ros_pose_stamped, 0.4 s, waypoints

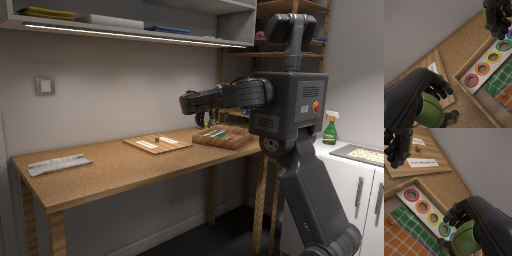R 612 -247 129, 0 0 -100, 84 54 1, 31, tips 15 24 124, 21 70 125, 4 70 125, -12 70 122, -28 72 109. L 552 -70 130, 0 0 -100, -100 -8 0, 31, tips 15 -24 124, 21 -70 126, 4 -70 126, -13 -70 122, -28 -72 109. Base. Camera -557 989 453, 74 -64 -22, -65 -76 3
right_pose: {position: {x: 0.6123, y: -0.2468, z: 0.1294}, orientation: {x: 0.480, y: 0.878, z: 0.003, w: 0.001}}
right_gripper: {position: 0.0312}
right_thumb: {thumb_x: 0.0150, thumb_y: 0.0238, thumb_z: 0.1242}
right_index: {index_x: 0.0209, index_y: 0.0698, index_z: 0.1252}
right_middle: {middle_x: 0.0042, middle_y: 0.0701, middle_z: 0.1251}
right_ring: {ring_x: -0.0123, ring_y: 0.0705, ring_z: 0.1217}
right_little: {little_x: -0.0278, little_y: 0.0720, little_z: 0.1092}
left_pose: {position: {x: 0.5522, y: -0.0698, z: 0.1296}, orientation: {x: -0.736, y: 0.677, z: -0.001, w: 0.001}}
left_gripper: {position: 0.0309}
left_thumb: {thumb_x: 0.0151, thumb_y: -0.0240, thumb_z: 0.1242}
left_index: {index_x: 0.0211, index_y: -0.0699, index_z: 0.1259}
left_middle: {middle_x: 0.0040, middle_y: -0.0699, middle_z: 0.1255}
left_ring: {ring_x: -0.0127, ring_y: -0.0701, ring_z: 0.1217}
left_little: {little_x: -0.0278, little_y: -0.0719, little_z: 0.1095}
base: {forward: 0.0000, left: 0.0000, turn_left: 0.000}

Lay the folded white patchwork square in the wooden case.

right_pose: {position: {x: 0.6125, y: -0.2454, z: 0.1295}, orientation: {x: 0.480, y: 0.878, z: 0.002, w: 0.001}}
right_gripper: {position: 0.0313}
right_thumb: {thumb_x: 0.0151, thumb_y: 0.0237, thumb_z: 0.1243}
right_index: {index_x: 0.0209, index_y: 0.0701, index_z: 0.1252}
right_middle: {middle_x: 0.0042, middle_y: 0.0702, middle_z: 0.1250}
right_ring: {ring_x: -0.0122, ring_y: 0.0700, ring_z: 0.1217}
right_little: {little_x: -0.0277, little_y: 0.0722, little_z: 0.1092}
left_pose: {position: {x: 0.5528, y: -0.0680, z: 0.1300}, orientation: {x: -0.736, y: 0.677, z: -0.002, w: 0.001}}
left_gripper: {position: 0.0311}
left_thumb: {thumb_x: 0.0152, thumb_y: -0.0237, thumb_z: 0.1250}
left_index: {index_x: 0.0211, index_y: -0.0696, index_z: 0.1259}
left_middle: {middle_x: 0.0040, middle_y: -0.0700, middle_z: 0.1255}
left_ring: {ring_x: -0.0127, ring_y: -0.0702, ring_z: 0.1217}
left_little: {little_x: -0.0278, little_y: -0.0721, little_z: 0.1095}
base: {forward: 0.0017, left: 0.0974, turn_left: 0.000}
